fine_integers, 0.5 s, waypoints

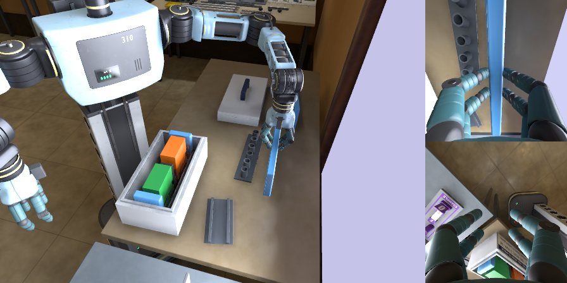R 364 -338 190, 0 0 -100, -100 6 0, 41, tips 19 -29 131, 19 29 131, -19 29 131, -19 -29 131. L 478 322 124, 0 0 -100, 80 60 0, 15, tips 18 15 130, 19 -16 131, -19 -16 131, -19 16 130. Base. Camera 901 -250 735, -60 45 -66, 60 80 0
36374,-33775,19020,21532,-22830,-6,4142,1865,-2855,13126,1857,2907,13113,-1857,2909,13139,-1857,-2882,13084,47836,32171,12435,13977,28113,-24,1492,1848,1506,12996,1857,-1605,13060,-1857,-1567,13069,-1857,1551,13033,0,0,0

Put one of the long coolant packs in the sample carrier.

36305,-33831,19016,21542,-22841,0,4139,1864,-2851,13130,1857,2908,13119,-1857,2900,13145,-1857,-2874,13085,45547,25618,23467,13879,28253,7,36,1847,-1247,11413,1857,2492,10159,-1857,2427,10238,-1857,-2362,10281,-1,-9,1
